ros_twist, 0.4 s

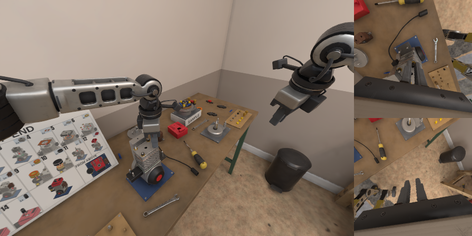R 410 -362 317, 28 -11 -95, 32 -93 20, 15. L 492 9 199, 1 0 -100, -100 3 -1, 9. Base. Camera 128 -14 542, 82 -13 -55, -16 -99 0

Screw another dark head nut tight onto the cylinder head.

right_twist: {linear: {x: 0.000, y: 0.000, z: 0.000}, angular: {x: 0.00, y: 0.00, z: 0.00}}
right_gripper: {position: 0.015}
left_twist: {linear: {x: 0.003, y: 0.000, z: 0.000}, angular: {x: 0.00, y: 0.01, z: -2.17}}
left_gripper: {position: 0.000}
cmd_vel: {linear: {x: 0.000, y: 0.000}, angular: {z: 0.000}}
